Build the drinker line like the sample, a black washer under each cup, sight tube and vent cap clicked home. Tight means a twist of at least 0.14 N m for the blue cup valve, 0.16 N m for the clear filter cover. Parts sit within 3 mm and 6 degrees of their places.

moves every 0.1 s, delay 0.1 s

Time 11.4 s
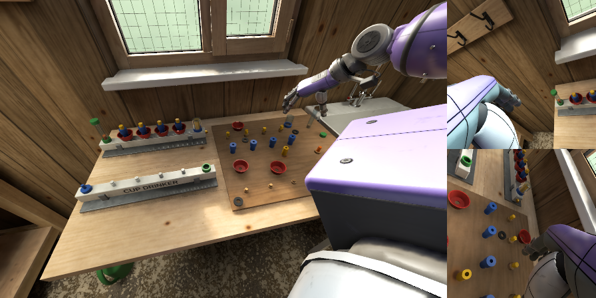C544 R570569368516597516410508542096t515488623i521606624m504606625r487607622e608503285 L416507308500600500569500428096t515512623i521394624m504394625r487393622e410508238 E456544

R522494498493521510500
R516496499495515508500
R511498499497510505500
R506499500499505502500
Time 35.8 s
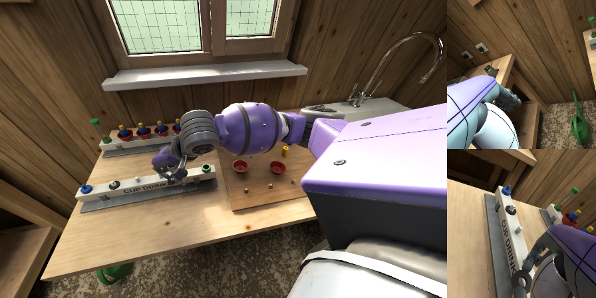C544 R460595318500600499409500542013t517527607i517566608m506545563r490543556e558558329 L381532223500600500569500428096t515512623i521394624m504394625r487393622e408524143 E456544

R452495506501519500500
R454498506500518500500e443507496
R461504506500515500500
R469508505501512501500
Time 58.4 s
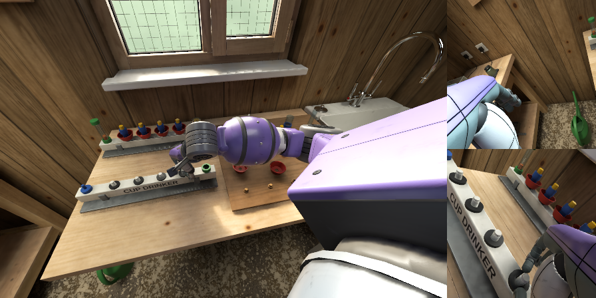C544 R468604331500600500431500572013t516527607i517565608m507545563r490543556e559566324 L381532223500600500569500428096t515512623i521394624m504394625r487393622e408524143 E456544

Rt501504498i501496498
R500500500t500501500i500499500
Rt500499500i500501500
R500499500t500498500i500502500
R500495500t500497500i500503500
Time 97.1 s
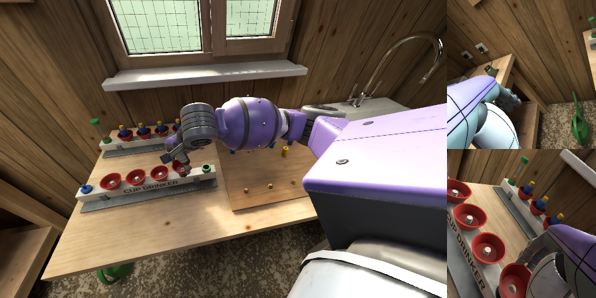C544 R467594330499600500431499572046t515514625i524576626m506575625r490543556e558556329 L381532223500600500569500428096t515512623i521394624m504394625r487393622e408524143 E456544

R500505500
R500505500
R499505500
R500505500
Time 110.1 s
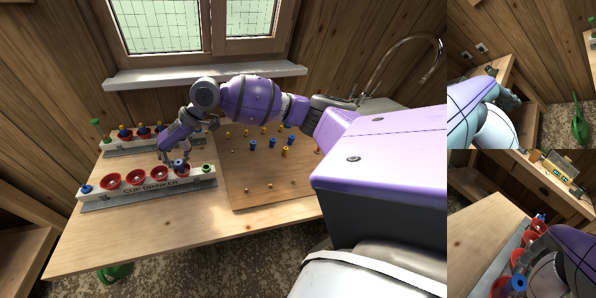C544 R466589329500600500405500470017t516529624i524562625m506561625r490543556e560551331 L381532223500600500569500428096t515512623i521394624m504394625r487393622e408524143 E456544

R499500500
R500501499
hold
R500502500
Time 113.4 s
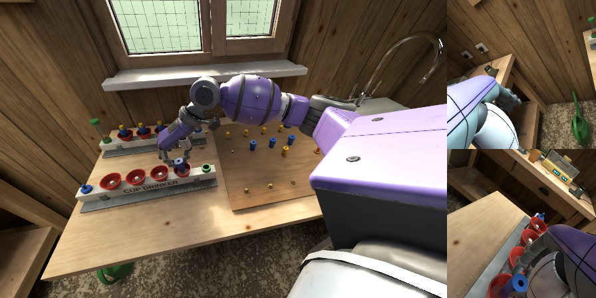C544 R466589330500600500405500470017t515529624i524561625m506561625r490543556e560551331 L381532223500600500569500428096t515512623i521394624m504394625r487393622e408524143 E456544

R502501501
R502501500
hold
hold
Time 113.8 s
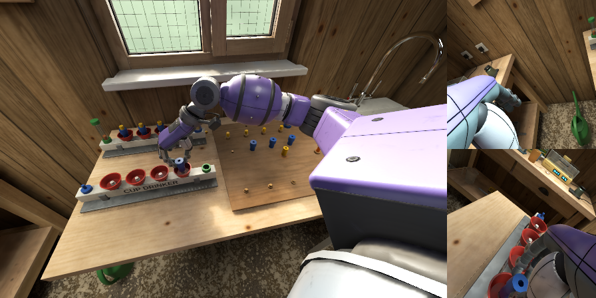C544 R466589330500600500405500470017t514529624i524561625m506561625r490543556e561551331 L381532223500600500569500428096t515512623i521394624m504394625r487393622e408524143 E456544

hold
hold
R501501500
R503500500
hold
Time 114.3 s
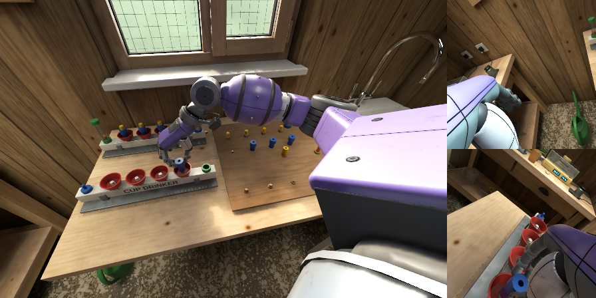C544 R466589330500600500405500470017t514529624i524561625m506561625r490543556e561551331 L381532223500600500569500428096t515512623i521394624m504394625r487393622e408524143 E456544

R501499499
R499499498t502515496i498490497
hold
R500501499
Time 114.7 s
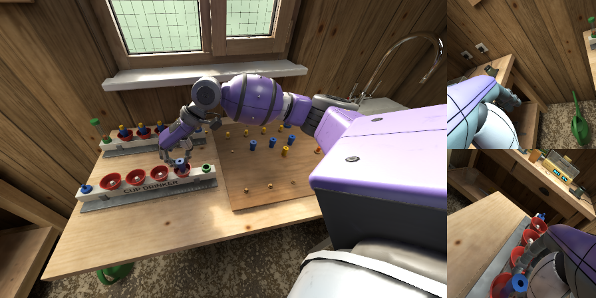C544 R466589329500600500405500470018t515528624i524561625m506561625r490543556e561551330 L381532223500600500569500428096t515512623i521394624m504394625r487393622e408524143 E456544

R500502500
R500502500
R500502500
R500502500
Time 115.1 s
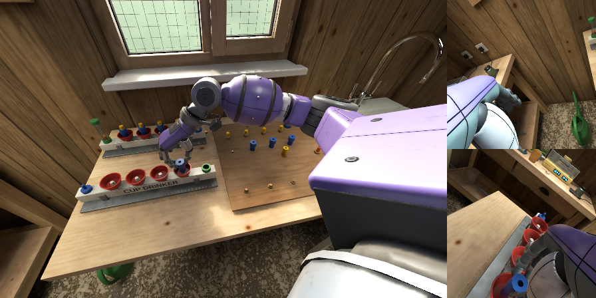C544 R466590329500600500405500470018t515528624i524561625m506561625r490543556e561551330 L381532223500600500569500428096t515512623i521394624m504394625r487393622e408524143 E456544

R500502500
R500502500
R500502500
R500502500
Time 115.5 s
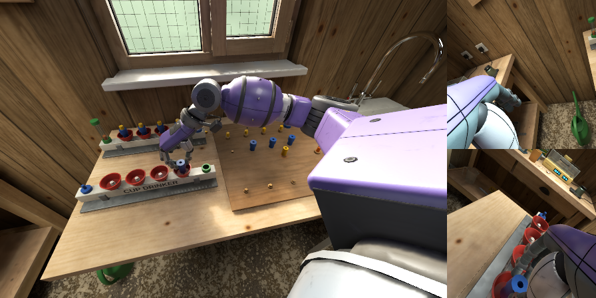C544 R466590329500600500405500470018t515527624i524560625m506560624r490543556e561551330 L381532223500600500569500428096t515512623i521394624m504394625r487393622e408524143 E456544

hold
R500503500
hold
R500502500
hold
hold
hold
R500500500
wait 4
R499500500
R498500500
R497500501
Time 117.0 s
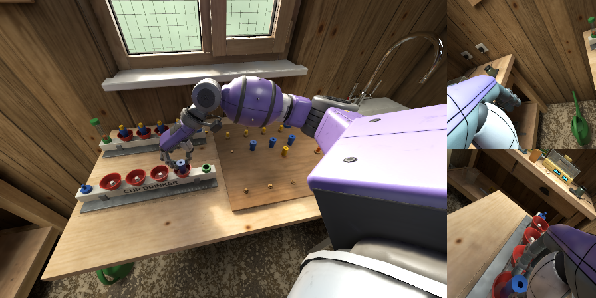C544 R466590329500600500405500470018t515527624i524560625m506560624r490543556e561551330 L381532223500600500569500428096t515512623i521394624m504394625r487393622e408524143 E456544

R498502501t503516496i498492497m501495498
R499500500
hold
Rt502518495m500496498
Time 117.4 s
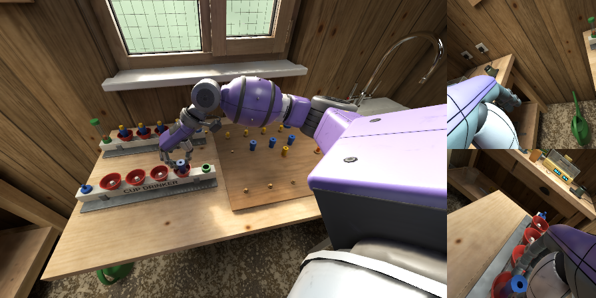C544 R466590330500600500405500470018t515527624i524560625m506560624r490543556e561551330 L381532223500600500569500428096t515512623i521394624m504394625r487393622e408524143 E456544

hold
hold
hold
R498500500
R498501500
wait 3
R498502500
R499502500
R500503500
hold
R500502500
hold
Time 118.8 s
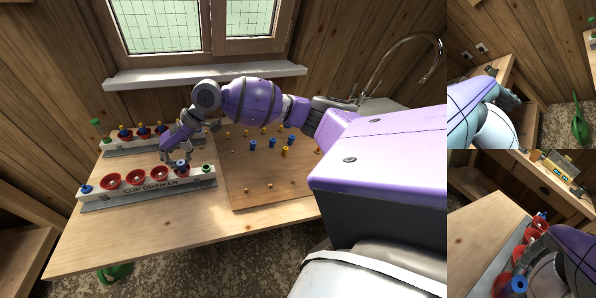C544 R466591330500600500405500470018t515527624i524560625m506560624r490543556e561552330 L381532223500600500569500428096t515512623i521394624m504394625r487393622e408524143 E456544

hold
R500501500
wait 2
R499500500
hold
R499500499
R498499500
R499499501
R500500501
R500501501
R499502501
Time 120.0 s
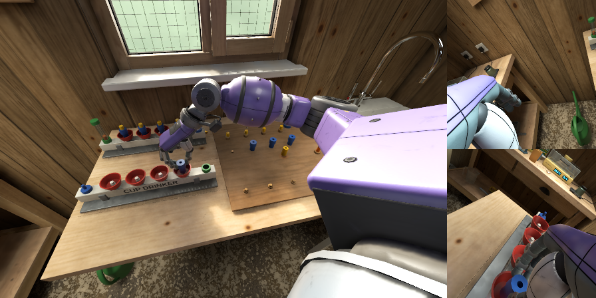C544 R466590330500600500405500470018t515527624i524560625m506560624r490543556e561552330 L381532223500600500569500428096t515512623i521394624m504394625r487393622e408524143 E456544

hold
R500502501
R499502501
R499501501
R501500501
R501501501
hold
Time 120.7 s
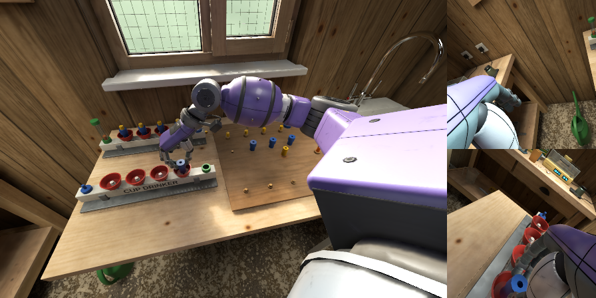C544 R467590330500600500405500470018t515527624i524561625m506561624r490543556e561552330 L381532223500600500569500428096t515512623i521394624m504394625r487393622e408524143 E456544

R500502501
R500503500
hold
R501501500
R500501500
hold
R500502500
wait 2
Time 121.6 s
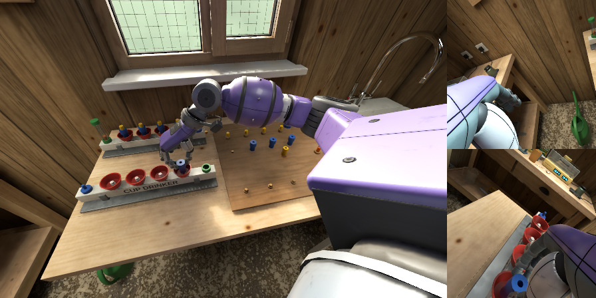C544 R467591330500600500405500470018t515528624i524561625m506561624r490543556e561552330 L381532223500600500569500428096t515512623i521394624m504394625r487393622e408524143 E456544

R500501499
R499501498
R498500498
R498499497
R499499499
R499500500
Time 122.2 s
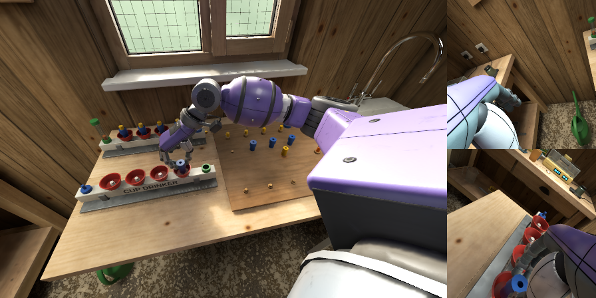C544 R466590329500600500405500470018t515527624i524560625m506561624r490543556e561552330 L381532223500600500569500428096t515512623i521394624m504394625r487393622e408524143 E456544

hold
R499501499t501517495m500496499
R499502499
hold
R499502499
R497501499
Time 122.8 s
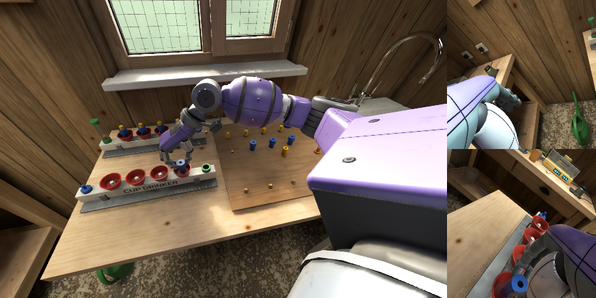C544 R466591330500600500405500470018t515527624i524560625m506560625r490543556e561552330 L381532223500600500569500428096t515512623i521394624m504394625r487393622e408524143 E456544

R498500500
R500501500
hold
hold
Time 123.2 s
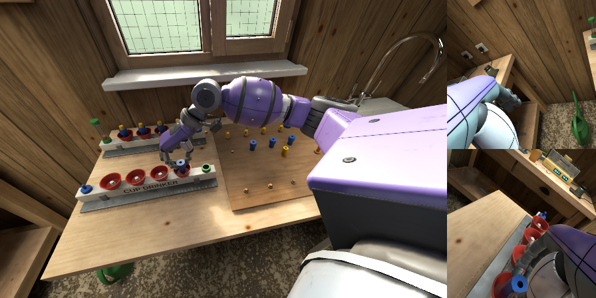C544 R467591330500600500405500470018t515527624i524560625m506560625r490543556e561552330 L381532223500600500569500428096t515512623i521394624m504394625r487393622e408524143 E456544

R500502500
R499502500
R498501501
R498500501
R500501500
hold
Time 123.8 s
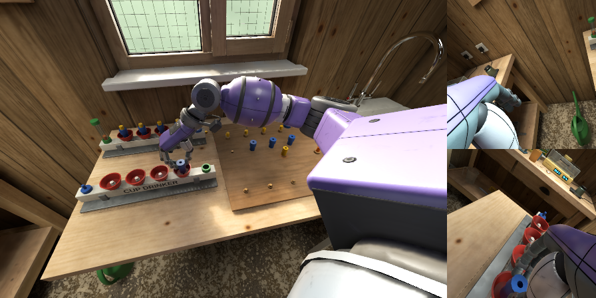C544 R466591330500600500405500470018t515527624i524560625m506560625r490543556e561552330 L381532223500600500569500428096t515512623i521394624m504394625r487393622e408524143 E456544

R500502500
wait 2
R499502501
R499501502
R499500502
R499499503
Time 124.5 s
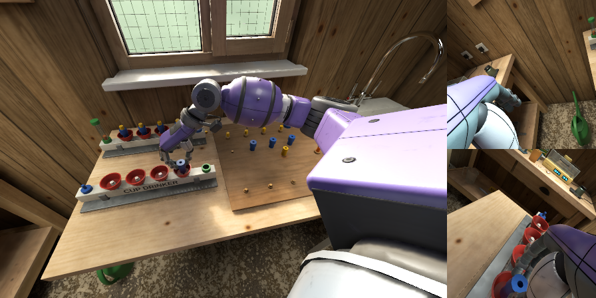C544 R466591330500600500405500470018t515527624i524560625m506560625r490543556e561552330 L381532223500600500569500428096t515512623i521394624m504394625r487393622e408524143 E456544

R500499501
R500500501
R500501501
R500502501
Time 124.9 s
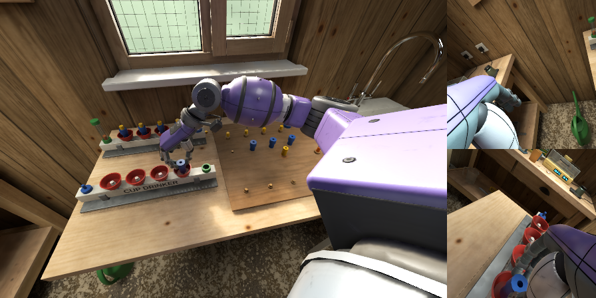C544 R467591330500600500405500470018t515528624i524561625m506561625r490543556e561552330 L381532223500600500569500428096t515512623i521394624m504394625r487393622e408524143 E456544

R500502500
R500503501
R500502502
R501501501
R501500500
R501501500
R500502500
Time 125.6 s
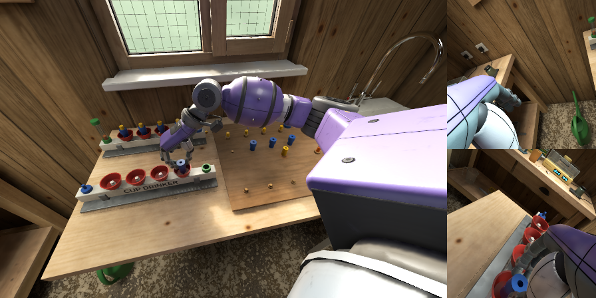C544 R467591330500600500405500470018t515528624i524561625m506561625r490543556e562552330 L381532223500600500569500428096t515512623i521394624m504394625r487393622e408524143 E456544

hold
R501503500
R501502500
R501501499
hold
R501500499
R501499498
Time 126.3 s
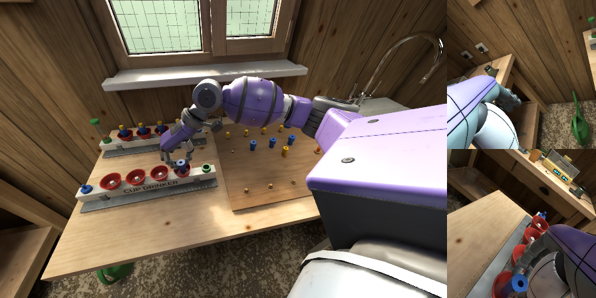C544 R467591330500600500405500470018t515528624i524561625m506561625r490543556e562552330 L381532223500600500569500428096t515512623i521394624m504394625r487393622e408524143 E456544

R501500497
R500499497
R500498498
R500499499
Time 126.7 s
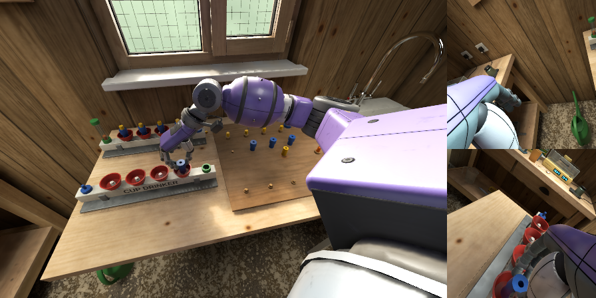C544 R467590329500600500405500470018t514528624i524561625m506562625r490543556e562552330 L381532223500600500569500428096t515512623i521394624m504394625r487393622e408524143 E456544

R500500499
R500501499
R500502499
R500503499
R499503499t504516495m500494498
R499502498
R499501496
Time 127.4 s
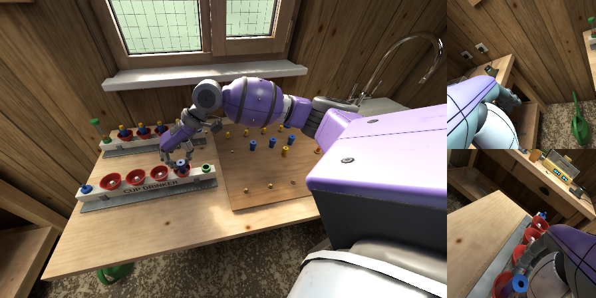C544 R467591329500600500405500470018t514528624i524560625m506561625r490543556e562552330 L381532223500600500569500428096t515512623i521394624m504394625r487393622e408524143 E456544

R499501499
R499501500
hold
hold
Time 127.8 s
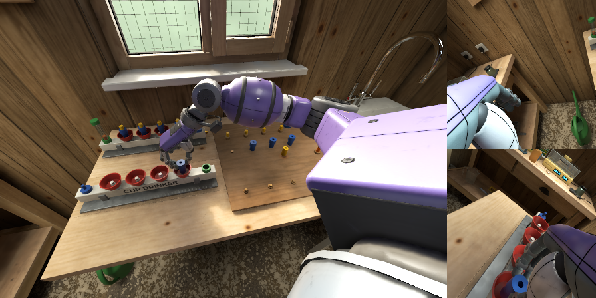C544 R467591329500600500405500470018t514527624i524560625m506560625r490543556e561552330 L381532223500600500569500428096t515512623i521394624m504394625r487393622e408524143 E456544

R500502500
R499501499
R498500499
hold
R499501500
hold
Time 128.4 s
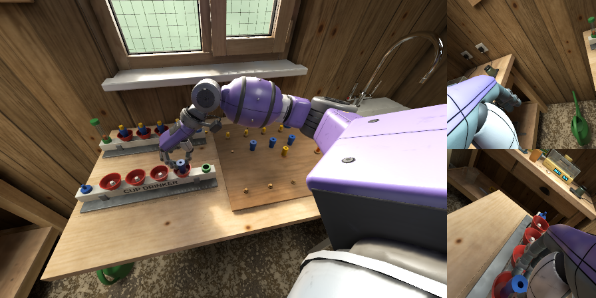C544 R466591329500600500405500470018t515527624i524560625m506560625r490543556e561552330 L381532223500600500569500428096t515512623i521394624m504394625r487393622e408524143 E456544

R499502500
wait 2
R498500500
hold
R499501500
R500502500
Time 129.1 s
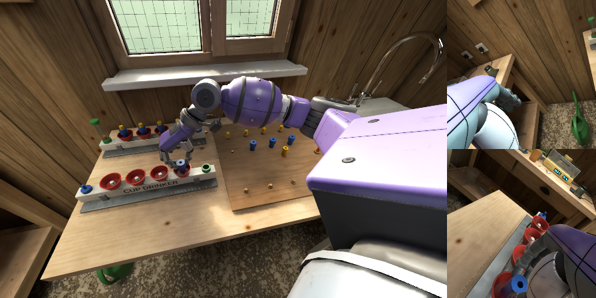C544 R466591330500600500405500470018t515527624i524560625m506560625r490543556e561552330 L381532223500600500569500428096t515512623i521394624m504394625r487393622e408524143 E456544

hold
R499502500
R498501500
hold
hold
R500501500
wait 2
R499502500
R498501501
R498500501
R499500500
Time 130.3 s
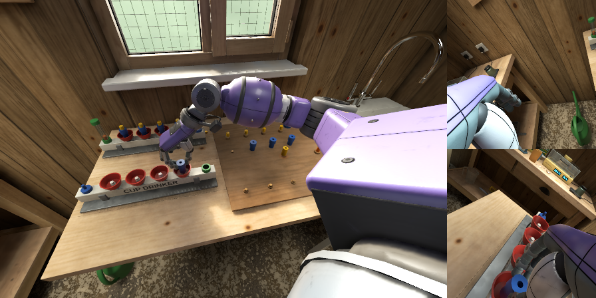C544 R466591330500600500405500470018t515527624i524560625m506560625r490543556e561552330 L381532223500600500569500428096t515512623i521394624m504394625r487393622e408524143 E456544

R499501500
hold
R500502500
hold
R499502501
R498501502
R497500502
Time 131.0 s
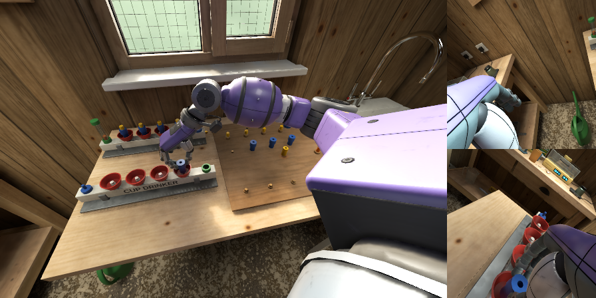C544 R466591330500600500405500470018t516527624i524560625m506560625r490543556e561552330 L381532223500600500569500428096t515512623i521394624m504394625r487393622e408524143 E456544

R498499503
Rt500518495i498493497m500497499
R500500502
R500500501
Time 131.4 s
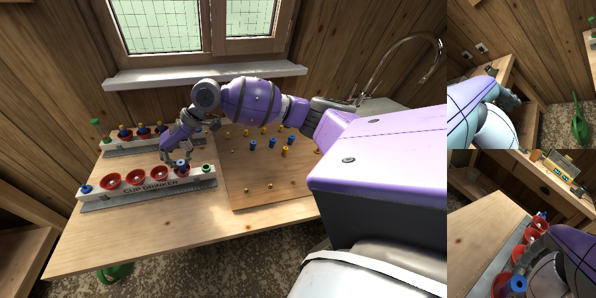C544 R466591330500600500405500469018t517527624i524561625m506560625r490543556e561552330 L381532223500600500569500428096t515512623i521394624m504394625r487393622e408524143 E456544

R499501501
R499502501
hold
R499502502
R498501503
R500500502
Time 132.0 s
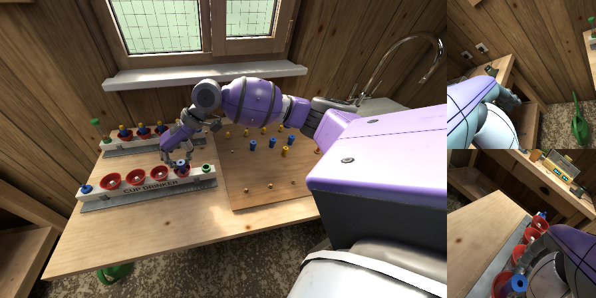C544 R466591330500600500405500470018t516528624i524561625m506560625r490543556e561552330 L381532223500600500569500428096t515512623i521394624m504394625r487393622e408524143 E456544

hold
R500501501
Rt499516495m500495498
R500502501
hold
R500501502
R500500502
R501501501
Rt498516495
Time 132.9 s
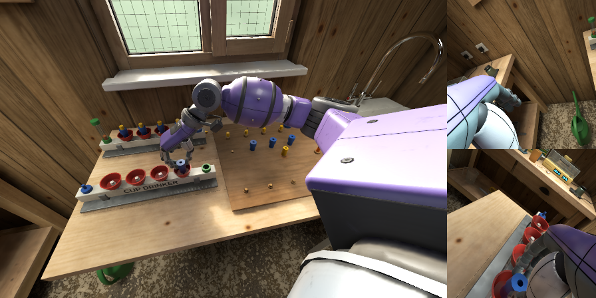C544 R467591330500600500405500470018t516528624i524562625m506561625r490543556e561552330 L381532223500600500569500428096t515512623i521394624m504394625r487393622e408524143 E456544

R500502501
hold
hold
R501501502
R501501501
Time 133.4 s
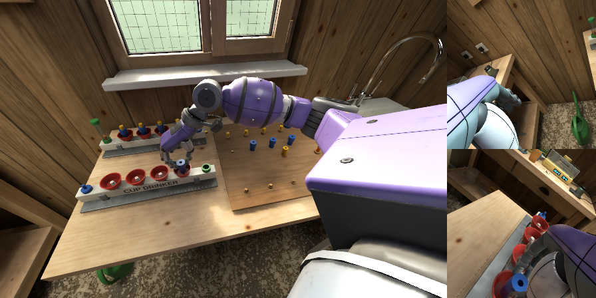C544 R467591330500600500405500470018t515529624i524562625m506561625r490543556e562552330 L381532223500600500569500428096t515512623i521394624m504394625r487393622e408524143 E456544

hold
R501502500
hold
R500503500
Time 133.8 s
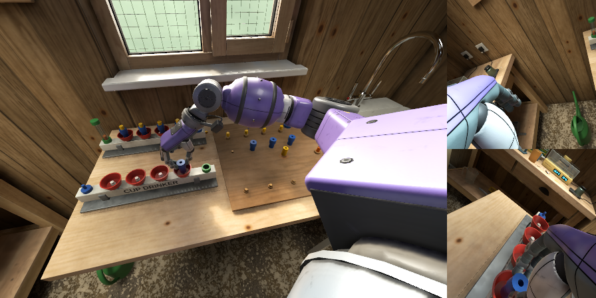C544 R467591330499600500405499470018t515529624i524562625m506562625r490543556e562552330 L381532223500600500569500428096t515512623i521394624m504394625r487393622e408524143 E456544

R501502501
R502501500
R501501500
hold
hold
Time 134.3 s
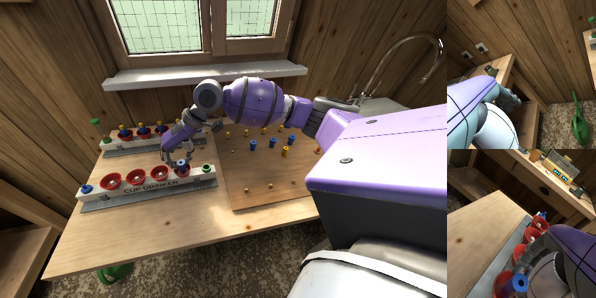C544 R467591330499600500405500470018t514529623i524562625m506562625r490543556e562552330 L381532223500600500569500428096t515512623i521394624m504394625r487393622e408524143 E456544

R500501500
R498500499
R497501499
R497503499
R500500500
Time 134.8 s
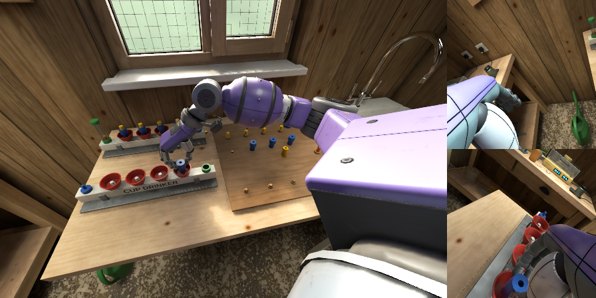C544 R467591330500600500405500470018t514528624i523561625m506561625r490543556e561552330 L381532223500600500569500428096t515512623i521394624m504394625r487393622e408524143 E456544

R499500500t501516496i499493498
hold
R499500500
hold
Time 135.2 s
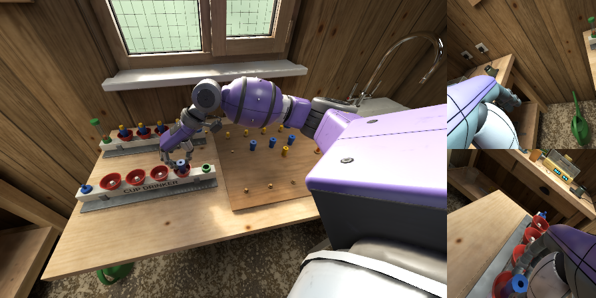C544 R467591330500600500405500470018t514528624i524561625m506561625r490543556e561552330 L381532223500600500569500428096t515512623i521394624m504394625r487393622e408524143 E456544

hold
Rt501514497i499494499
R498500499t500505499i500498500m500498500
Rt500499500i500501500m500501500
Rm500502500
Rt500499500i500503500m500503500
Rt500499500i500503500m500503500
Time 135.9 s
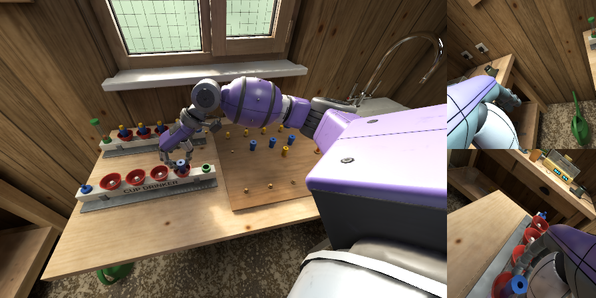C544 R466591329500600500405500470022t514525624i524562625m506561625r490543556e561552330 L381532223500600500569500428096t515512623i521394624m504394625r487393622e408524143 E456544

Rt500496500i500507500m500506500r500500501
Rt501492499i500510500m500511500r500498505
Rr500499505
Rt501497500i500506500r500499505
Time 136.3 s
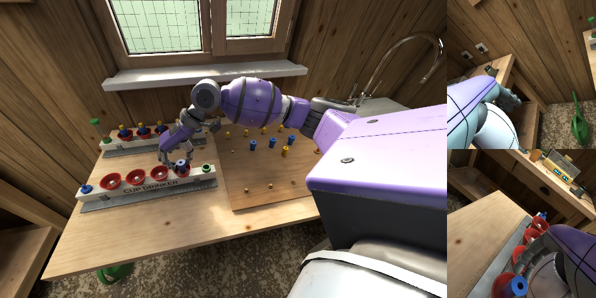C544 R466591329500600500405500470032t514521624i524568625m506568625r490543557e561552330 L381532223500600500569500428096t515512623i521394624m504394625r487393622e408524143 E456544

Rt500501500r500499505
R497500499
R494500497t500502500r500499503
R492500488
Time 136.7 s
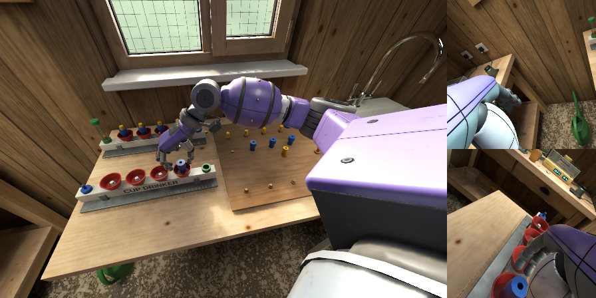C544 R466591329500600500405500470041t515518624i524574625m506574625r490541564e560553330 L381532223500600500569500428096t515512623i521394624m504394625r487393622e408524143 E456544

R490500480r500500501
R482500483
R473500493t501507500
R476500508t500509500
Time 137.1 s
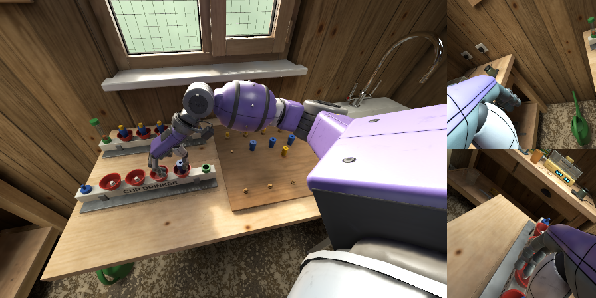C544 R461591323500600500405500470046t516513624i524574625m506574625r490540566e556555331 L381532223500600500569500428096t515512623i521394624m504394625r487393622e408524143 E456544

R487500521t498507500
R504500522t499501500
R518500517t499498500
R525501505
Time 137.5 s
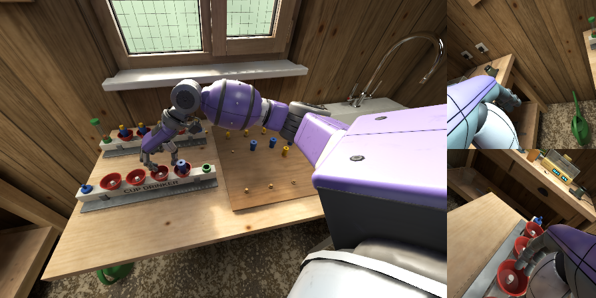C544 R456591329500600500405500470037t515523624i524574625m506574625r490541566e550556331 L381532223500600500569500428096t515512623i521394624m504394625r487393622e408524143 E456544

R523501491t502494500
R513501479t503494501
R499501473t507497501
R483501480t509502501
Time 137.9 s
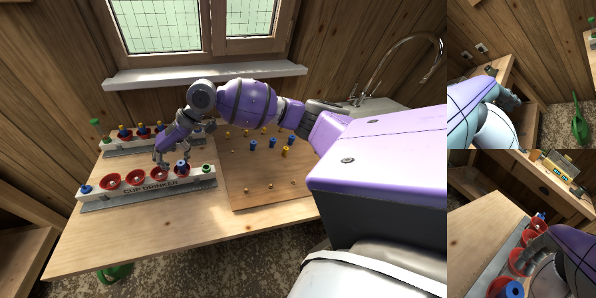C544 R464591328500600501405500470044t509515624i524574625m506574625r490541566e558554330 L381532223500600500569500428096t515512623i521394624m504394625r487393622e408524143 E456544

R473500492t506506500
R476500508t502507499
R487500520t499506499
R505501522t497502500e504493502
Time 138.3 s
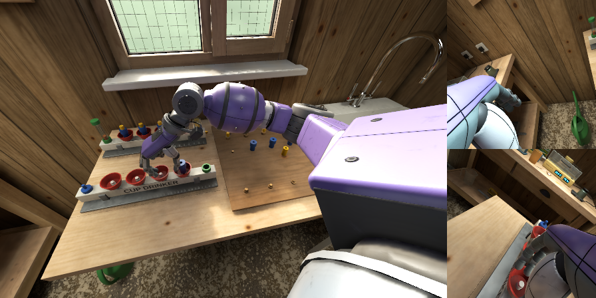C544 R456591325500600500405500470041t520518625i524574625m506574625r490541566e550557331 L381532223500600500569500428096t515512623i521394624m504394625r487393622e408524143 E456544

R519500517t496500500e518492500
R525501504t496496500e525494497
R524502490t499492501
R513501479t502491501
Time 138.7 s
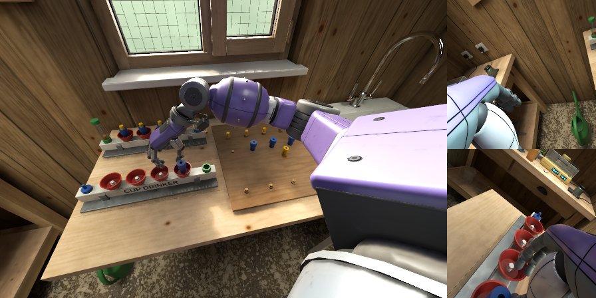C544 R461591331500600500405500470034t512526623i524574625m506574625r490541566e555554331 L381532223500600500569500428096t515512623i521394624m504394625r487393622e408524143 E456544

R500501473t507494501
R484501479t510501501
R473501491t508507501
R475500507t504510500
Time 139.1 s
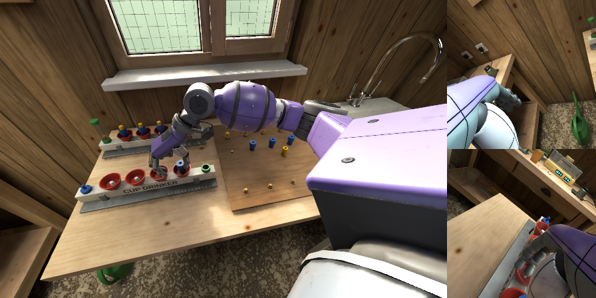C544 R461591324500600500405500470050t515510624i524574625m506574625r490541566e556555331 L381532223500600500569500428096t515512623i521394624m504394625r487393622e408525143 E456544

R486500520t499509500
R504500522t497505499
R519500518t496502500
R525501505t496497500
